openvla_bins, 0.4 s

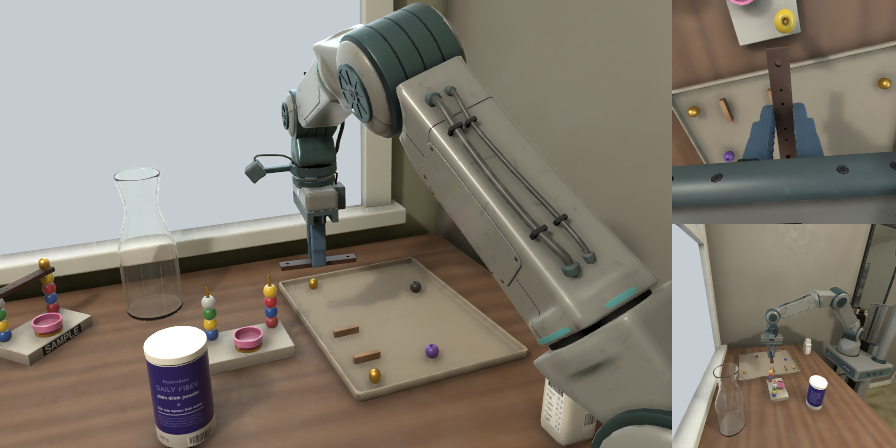R -30 50 987, 3 93 36, -24 -34 91, 17. Base. Camera 541, -2 -93 -36

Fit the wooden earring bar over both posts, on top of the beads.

61 132 123 127 115 122 29 128 128 128
